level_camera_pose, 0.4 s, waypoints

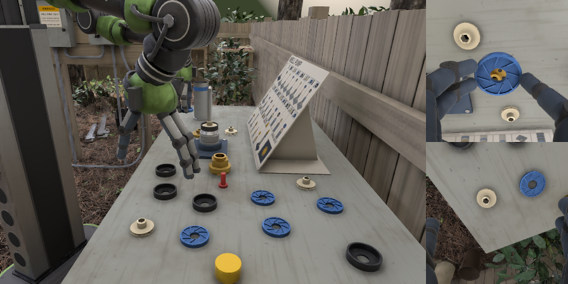R -100 220 468, 0 100 0, 91 0 -42, 126, tips 0 -75 146, 12 74 147, -12 74 147. L -93 262 991, 1 100 0, 20 0 98, 46, tips 0 34 146, 12 -29 146, -12 -29 146. Base. Camera 365, 0 37 93, 100 -1 0
R475555367500600500591500458126t500500500i500500500m500500500 L477566498501600500520500598046t500500500i500500500m500500500 B500500500

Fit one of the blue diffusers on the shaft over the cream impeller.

L496536474500600499562501578031t500495499i500504499m500503499
